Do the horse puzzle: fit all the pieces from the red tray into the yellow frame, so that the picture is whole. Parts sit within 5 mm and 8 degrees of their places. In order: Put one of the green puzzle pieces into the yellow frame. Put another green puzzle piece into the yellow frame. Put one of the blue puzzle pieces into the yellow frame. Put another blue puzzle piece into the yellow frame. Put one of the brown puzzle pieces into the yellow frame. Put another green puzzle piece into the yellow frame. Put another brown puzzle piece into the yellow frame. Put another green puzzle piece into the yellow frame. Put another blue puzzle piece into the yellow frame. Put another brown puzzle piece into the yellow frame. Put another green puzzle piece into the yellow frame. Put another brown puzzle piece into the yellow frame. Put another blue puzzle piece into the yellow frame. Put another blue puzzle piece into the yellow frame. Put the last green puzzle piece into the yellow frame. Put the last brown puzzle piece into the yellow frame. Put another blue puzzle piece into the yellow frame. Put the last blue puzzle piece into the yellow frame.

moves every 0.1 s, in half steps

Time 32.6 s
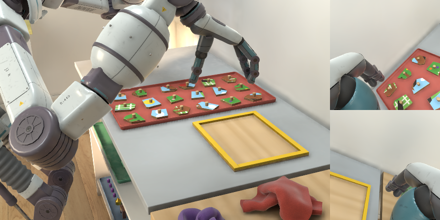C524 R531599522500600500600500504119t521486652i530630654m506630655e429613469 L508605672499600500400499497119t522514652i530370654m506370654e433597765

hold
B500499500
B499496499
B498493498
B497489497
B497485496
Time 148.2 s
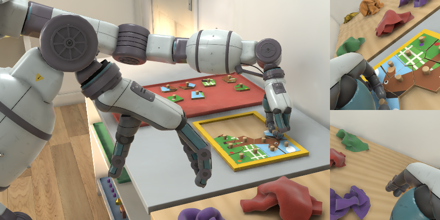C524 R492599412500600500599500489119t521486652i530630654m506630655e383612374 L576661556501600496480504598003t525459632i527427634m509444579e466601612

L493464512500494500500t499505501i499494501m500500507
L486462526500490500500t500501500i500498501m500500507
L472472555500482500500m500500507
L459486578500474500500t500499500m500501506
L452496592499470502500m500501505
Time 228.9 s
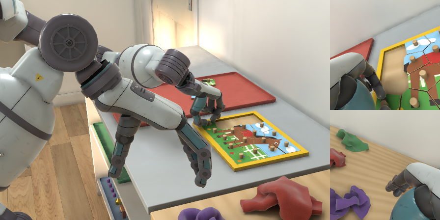C524 R492599412500600500599500489119t521486652i530630654m506630655e383613374 L526660579503600503424504436006t525462633i527425635m509445579e430627647

L501464514t499502500m500499509e504482514
L502462533t499499500i499499500m500500508
L505472565500502500500m499500507
L509484592500504500500i500501500m499501505
L508494610499504502500e453460572
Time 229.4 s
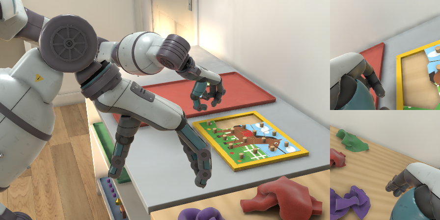C524 R492599412500600500599500489119t521486652i530630654m506630655e383613374 L528653595503600503422504437010t524463633i526421635m508446592e427621656

L509498612497504501500e451454573
L509498612498506499500m500500501
L507500611500506500500
L508498610500504500500
L510500611500504500500e453452552
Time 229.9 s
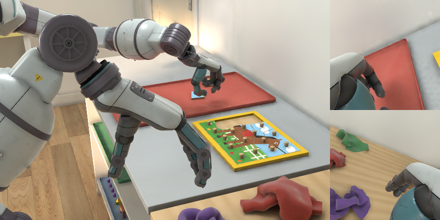C524 R492599412500600500599500489119t521486652i530630654m506630655e383613374 L530653624502600502419503441009t524463633i526421635m508446593e414609673

L509498612498504499500
L509498612498504499500
L507500611500506500500
L507500611501506498500
L508498610501504498500e467456530
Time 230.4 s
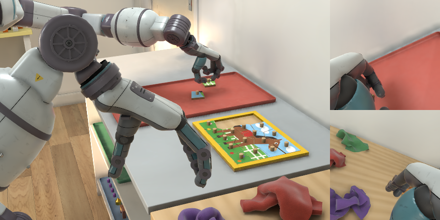C524 R492599412500600500599500489119t521486652i530630654m506630655e383612374 L533653655502600502417503445009t524463633i526421635m508446593e403597684

L507500607500504500500e475458525
L509498596498504499500
L506502581
L504506559501502498500
L503510540
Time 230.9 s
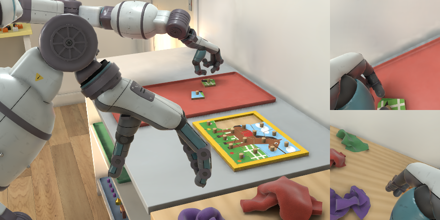C524 R492599412500600500599500489119t521486652i530630654m506630655e383612374 L534653675502600501415502447009t524463633i526421635m508446593e398590688

L502508522
hold
hold
hold
hold
L501514498
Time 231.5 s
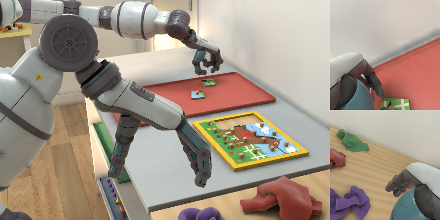C524 R492599412500600500599500489119t521486652i530630654m506630655e383612374 L535654678502600502415503447009t524463633i526421635m508446593e398590688

L501528498
L501536498500502500500
L500532500
L500524500
L500518500
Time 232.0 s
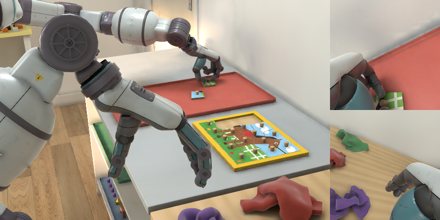C524 R492599412500600500599500489119t521486652i530630654m506630655e383612374 L535662678502600502415503448009t524463633i526421635m508446593e398593687

L500510500
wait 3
Lt500499500i500501500
L500502500500498500500t500496500i500504500
hold
Lt500496500i500504500
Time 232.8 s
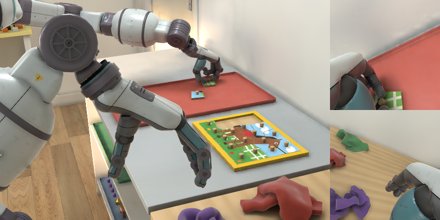C524 R492599412500600500599500489119t521486652i530630654m506630655e383612374 L535663678502600502415503447005t524460633i526424635m508446593e398594687

Li500504500
Lt500498500i500504500
Lt500497500i500504500
Lt500502500i500504500
Lt500498499i500502499m500500499
Lt501495497i501505497m500500496
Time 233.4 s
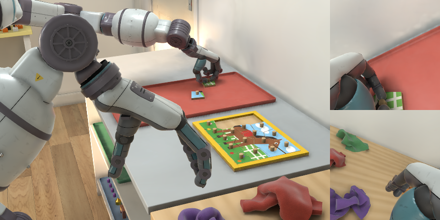C524 R492599412500600500599500489119t521486652i530630654m506630655e383612374 L535663678502600502415503447001t524458633i527429635m508446592e398594687

L500496500t501490496i501507496
L500486500m500500496
L500474500t501491497i501508497m501500496
L500466500m501500496
L500464496m500500496
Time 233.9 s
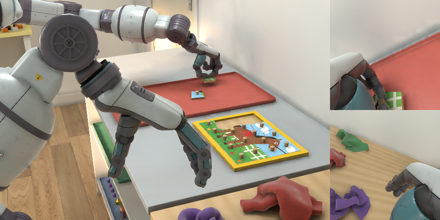C524 R492599412500600500599500489119t521486652i530630654m506630655e383612374 L535657678502600502415503447000t524456632i527429635m509446585e398592688

L501468489m500500496
L500482491
Lm500500496
hold
hold
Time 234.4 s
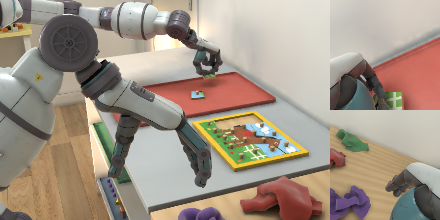C524 R492599412500600500599500489119t521486652i530630654m506630655e383612374 L535654676502600502415503447000t524456632i527429635m509446580e398591688

L501496489500510500500m500499498
L502490476498522499500
L500492466497530501500
L502496460497536501500e499482506
L503498458497538501500e497486505
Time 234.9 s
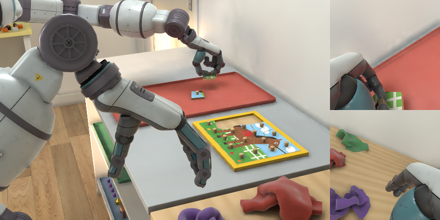C524 R492599412500600500599500489119t521486652i530630654m506630655e383613374 L535653668502600500405502469000t524456632i527429635m509445578e398588689

L503498461498538499500
L503502458498538499500
L503500458496540500500
L503500458496540500500
L503500461496538500500
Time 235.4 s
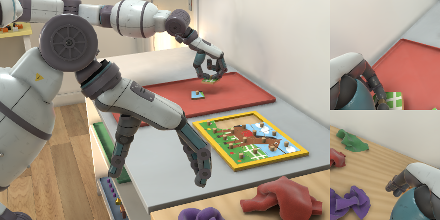C524 R492599412500600500599500489119t521486652i530630654m506630655e383613374 L536652658502600498400502502000t524456632i527429635m509445578e398588689

L503500458496538500500
L503500458496538498500
L503502458498538499500
L503502458497538501500
L503500458496538500500
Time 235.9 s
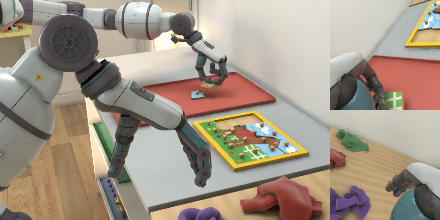C524 R492599412500600500599500489119t521486652i530630654m506630655e383613374 L536653646501600495407503537000t524456632i527429635m509445578e402592686

L503500458496538500500
L503500458497538501500
L504500456498538499500
L504500456496538498500
L503502458496538500500
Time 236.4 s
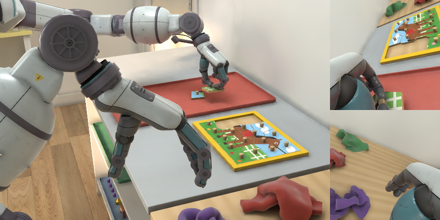C524 R492599412500600500599500489119t521486652i530630654m506630655e383613374 L537653633501600492429506570000t524456632i527429635m509445578e409599680

L503500458497538501500
L503500458498538499500
L503500458496538498500e541512470
L504500456498538499500
L504500456498538499500
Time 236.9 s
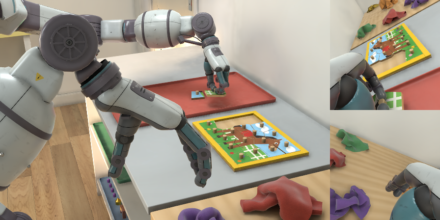C524 R492599412500600500599500489119t521486652i530630654m506630655e383612374 L538652622499599490458509591000t524456632i527429635m509445578e420604672

L503502458498538499500
L503502458498538499500
L504500456496538498500
L504500456496538498500
L503500458498538499500
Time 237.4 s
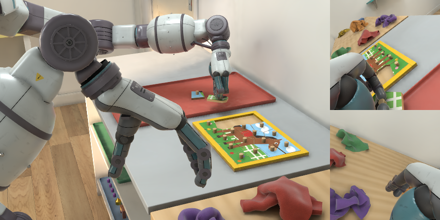C524 R492599412500600500599500489119t521486652i530630654m506630655e383612374 L538653611498599488490512599000t524456632i527429635m509445578e432607661

L504500456498538499500
L502500455498538499500
L502500455498538499500
L504500456499538497500
L503500458499538497500
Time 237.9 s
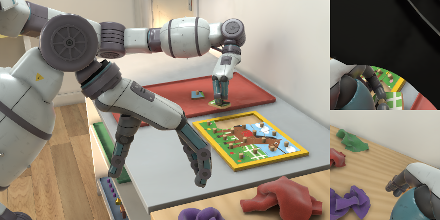C524 R492599412500600500599500489119t521486652i530630654m506630655e383612374 L539653599496599486529514595000t524456632i527429635m509445578e444607649

L503500458499538497500e543486455
L504500456497538496500
L504500456497538496500
L501502457499538497500
L502502455499538497500
